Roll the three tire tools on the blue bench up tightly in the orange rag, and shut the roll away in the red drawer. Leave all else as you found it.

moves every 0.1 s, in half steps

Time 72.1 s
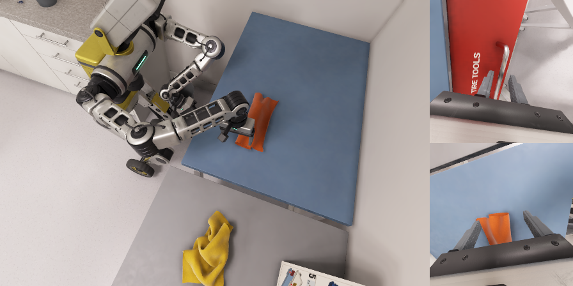C564 R528693346513599495407514534091e454651323 L494744400577557472446582520033e504671442

hold
hold
hold
hold
hold
L477504508504500513500
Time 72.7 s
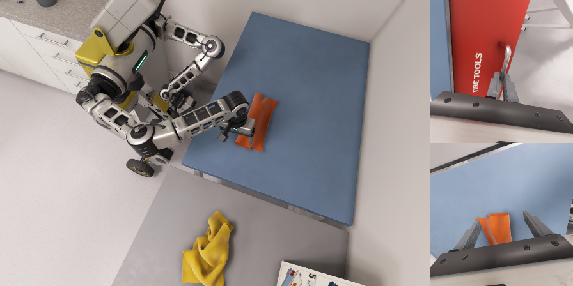C564 R528694346513599495407514534091e454651323 L494743400578556472447583519010e504671442

L458506516508500525500
L443506520512502530500
L439508521514502534500e506496513
L439508521514502534500
L437508523515502536500
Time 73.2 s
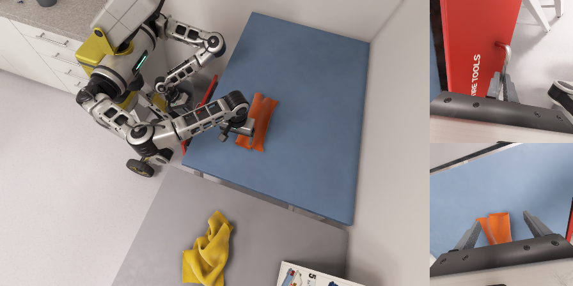C564 R528693346513599495407514534091e454651323 L481743405561576478429565526010e506670446

L437508523515502536500
L437508523514502534500
L435508524514502534500
L433508524514502534500
L431508524514502534500
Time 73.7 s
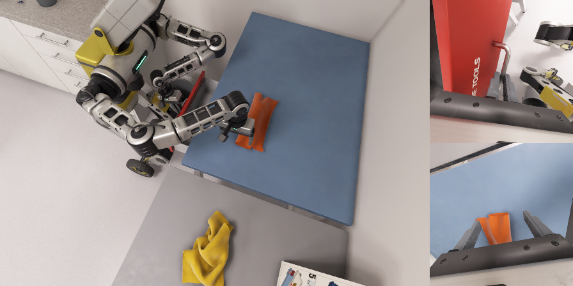C564 R528694346513599495407514534091e454651323 L463744411533594488412535532010e507674449

L433508524512502534500
L439506521512502532500e504514509
L447506520511502527500
L468504512507502517500
L487504504504502509516
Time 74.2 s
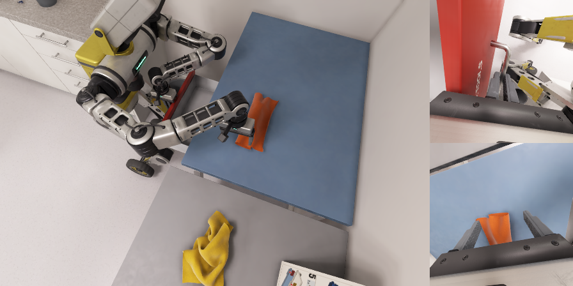C564 R528693346513599495407514534091e454651323 L451744416512599495407513534010e507677451

hold
hold
L498500500500500500500
hold
hold
hold
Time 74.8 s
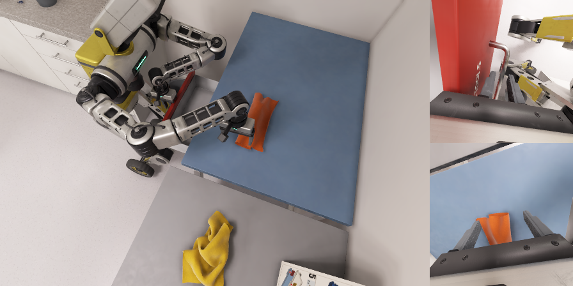C564 R528693346513599495407514534091e454651323 L450745416512599496407512534026e507678451

R519504513500500502500 L500482500504500509500
R541510525501502506500 L500462500507500517500
R550516532503502508500 L502448502504500513500
R552518529503502508500 L502440500501500506500
R550522528503502508500 L502434498501500504500
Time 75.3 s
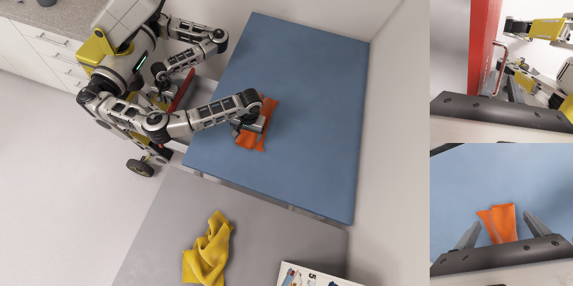C564 R538696352508600497407508536091e464653338 L450734416502600499406503534026e509672456

R532534521504502511500 L506420499503500504500
R514542510504500511500 L516410499503500504511
R505530503503500508500 L544420496
R502510500500500502500 L572438495500500500517
L588450494500500500500
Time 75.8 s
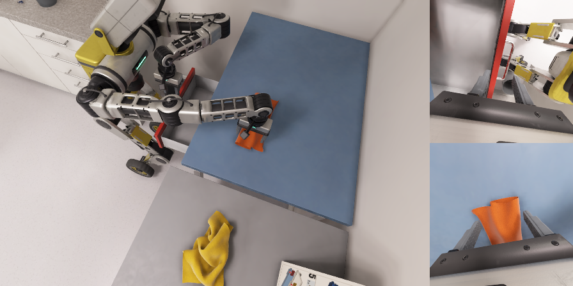C564 R542704355500600500407500536091e471658354 L460713415500600500406500535048e511661466

L594458493500500500511
R500500500 L597462495
L597462495502500500508
L598468493500500498500
L600474492500500498504
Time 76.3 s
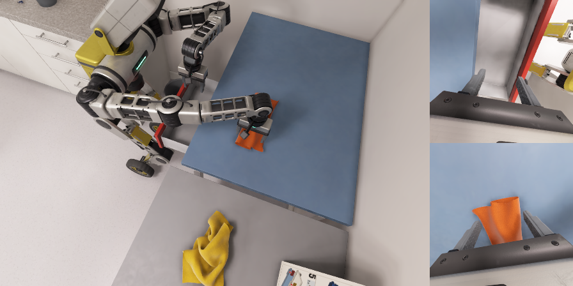C564 R542704355500600500407500536091e471658353 L486702414499600500406500535067e511660481

L602482492499500496500
L602490490499500496504e499498506
L604494492499500496500e499494504
L604496492499502496504
L604496490499502494500
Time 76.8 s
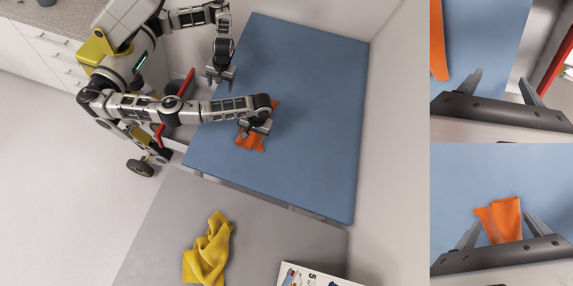C564 R542704355500600500407500536091e471658353 L515698412501600499407501535079e510659482

L604496490499500494505
L604498490
L604498490499500496504
L605498487
L603498488499502494504e498488443
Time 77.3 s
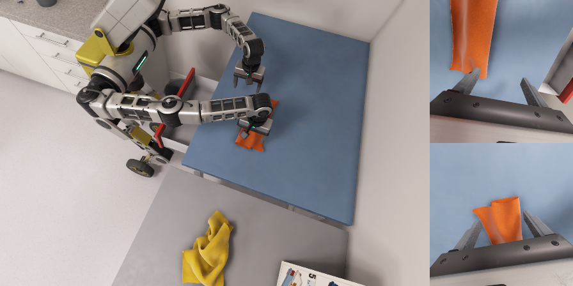C564 R542703355500600500407500536091e471658353 L544697409503600498407504536088e511659473

L596502489e493488440
L587506489
L563520491500500500500
L533538494503500508500
L511536496503500508500
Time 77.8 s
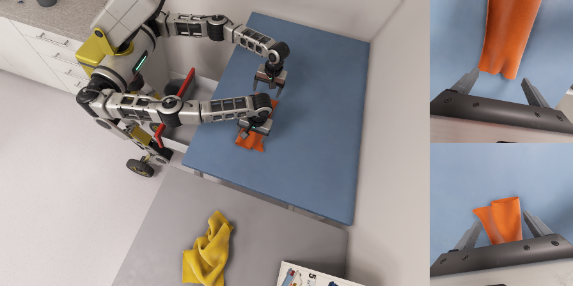C564 R542704355500600500407500536091e471658353 L562700408503600498407503536092e508659454

L501518496
hold
hold
hold
hold
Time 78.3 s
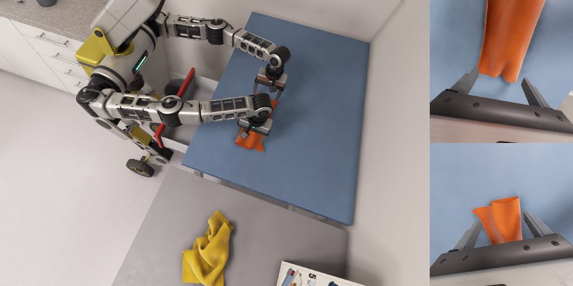C564 R542704355500600500407500536091e471658353 L563704407500600500407500536092e508660453

R494512503497500496500 L498512500499500496500
R489524504497500492500 L494524503497500492500
R490530502499500494500 L494532503497500494500
R494532503 L496534501
R496534503500500502500 L498534500500500502500
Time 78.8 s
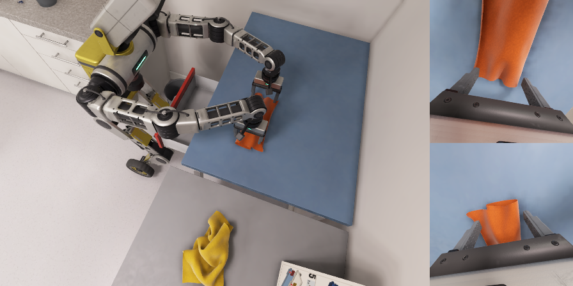C564 R541710356504600498407504536091e468660343 L562710408504600498407505536092e510664460

R498534500501500504469 L498532500503500504468
R501522504 L497520496
R503506506502500500460 L497506494500500500460
R503500508500500500490 L499500494500500500490
R503500508500500500490 L499500494500500500490
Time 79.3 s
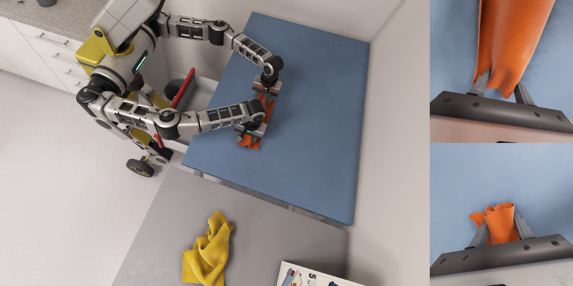C564 R541714356502600499407503537050e469662344 L562714407503600499407503536050e510666459

R501502504500500500490 L497502496500500500490
R500500500500500500490 L500500498500500500490
R500500500500500500490
R500500500500500500490
R500500500500500500490 L500500500500500500490
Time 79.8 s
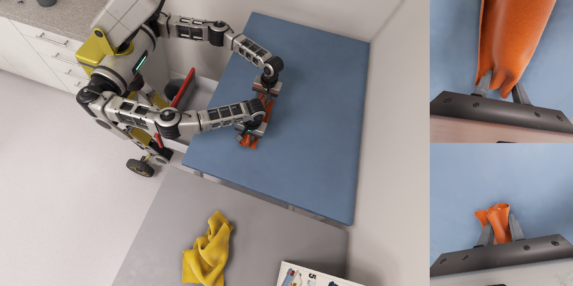C564 R541714357502600499407502536029e469662344 L562714406503600499407503536041e510666458

R500500500500500500490 L498500498500500500490
R500500502500500500490 L498500498500500500490
R500500502500500500491 L500500500500500500490
R500500500500500500494 L502502502500500500490
R500502500500500500495 L500502500500500500490
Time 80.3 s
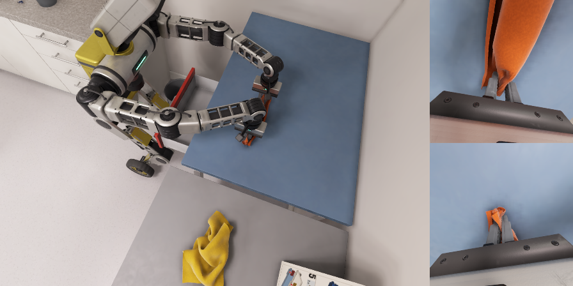C564 R541714358502600499407503536005e469662345 L561714406503600499407503537016e510666458

L500500500500500500492
L500500500500500500494
hold
R502502498500500500490
hold
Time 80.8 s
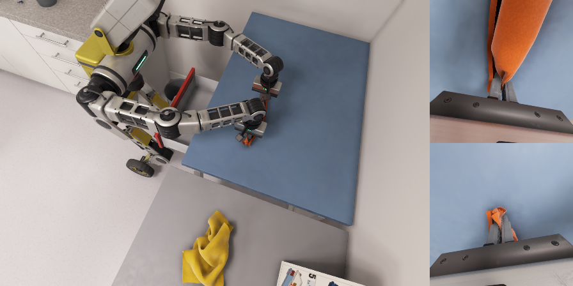C564 R541714358502600499407503536004e469662345 L561714406503600499407503537005e510666458

L502502502
L502502502500500500490
hold
hold
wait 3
R494482501 L496482503502498502500
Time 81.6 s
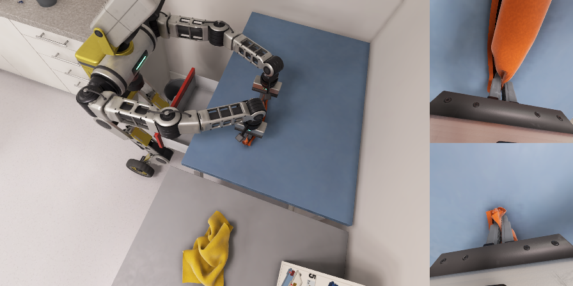C564 R541714358502600499407503536004e469662345 L561714406503600498407503537005e510666458

R489460504500498502500 L491462504
R485448505501498504500 L483448505500498502500
R477448508501498504500 L475446508501498504500e500468520
R462454515 L460456515
R445464520502498502500 L443466520
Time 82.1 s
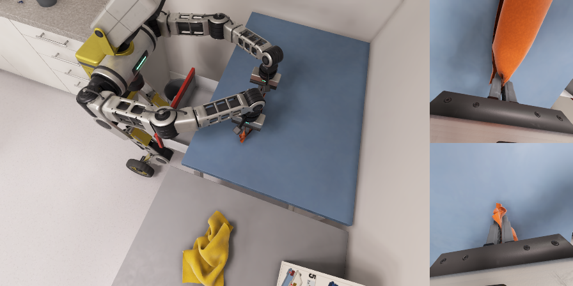C564 R535703360500600499406501535004e466656340 L555703408501600500406501535005e510660464

R428478527 L426480529
R413492534 L413492534
R407498535 L407498537
R409500535 L407498537e495504566
R409500535 L407500537e492502560
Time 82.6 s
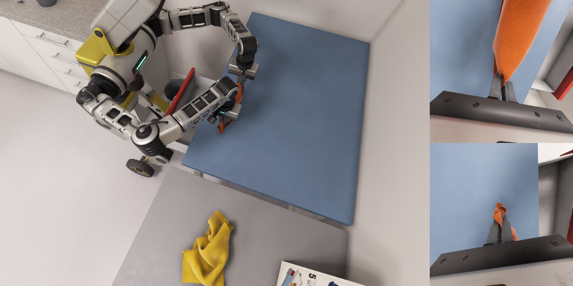C564 R515700367501600500406501534004e456653324 L535700416501600499406501535005e510661484

R409500536 L407502537e491502552
R409500536 L407500537e490502546
R409500535 L409500536e489502543
R407500535 L409500536e488496537
R409502535 L409502536
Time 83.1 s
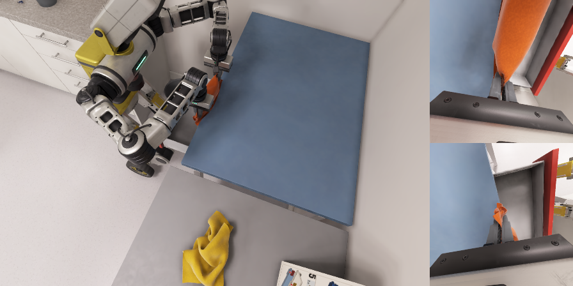C564 R487700378500600500406500534004e449652317 L507700427501600499406501535005e507661498

R413514534 L411510534
R420530530 L417524533
R443550522 L437546525
R466566514e506522499 L462564515
R483576507 L481576507
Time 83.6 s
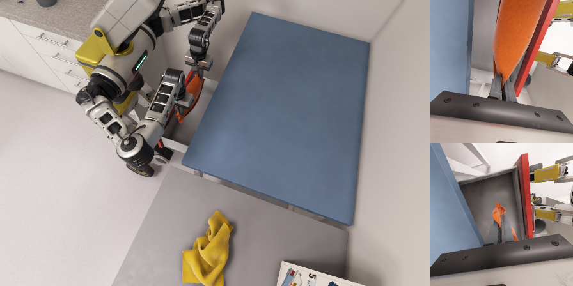C564 R470708384500600500406500535004e448654316 L489707434501600500406501535005e505665504

R492580503 L491580504
R496580501500500500500 L496580501
R496580501 L498580500
R498578500 L500580500e496534501
R500574500 L502576500
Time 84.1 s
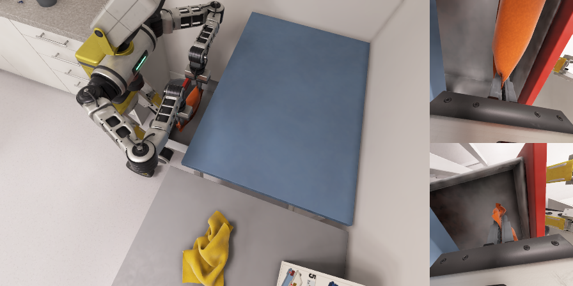C564 R468729385500600500406500535004e450666316 L487729435500600500406500535005e505676505

R506560499 L506562497
R512546498 L511546496
R515538495 L515538493
R517534495 L517534491
R517534495 L519534491
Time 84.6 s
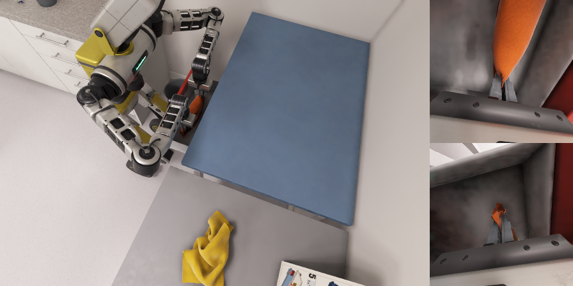C564 R472744384500600500406500535004e451673317 L490744433500600500406500535005e504682504

R517532495 L519532493
R519530495 L517530493500498500500
R517528495e505506507 L515528493
R510518498e502502502 L509518496
hold
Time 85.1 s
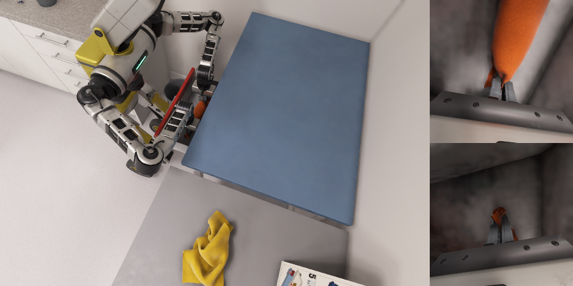C564 R476751383500600500406500535004e452676318 L494752432500600500406500534005e504685502

L500500500
hold
R500502498500500500514 L500500500500500500515
L500500500500500500513
R498500500500500500525 L500498500500500500527
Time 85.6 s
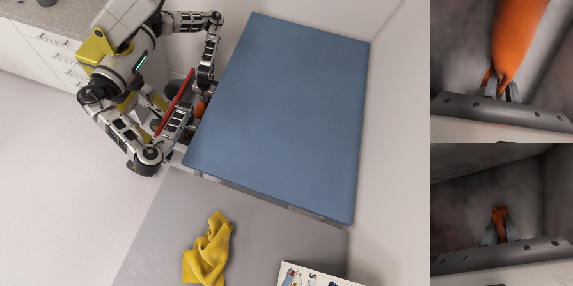C564 R476752383500600500406500535031e452677318 L494752432500600500406500534018e504686502

R498496502 L500496500
R500494502 L500494500
R500494500
R500492500 L500494500
R498482500 L498480500
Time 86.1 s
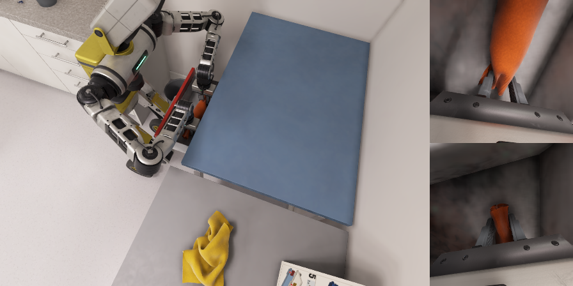C564 R476750383500600500406500535032e452676318 L494751432500600500406500534032e504685502

R496468501 L496468501
R496460501 L494462501
R494456503 L494456501
R496442501 L498440502
R498426500 L500424502
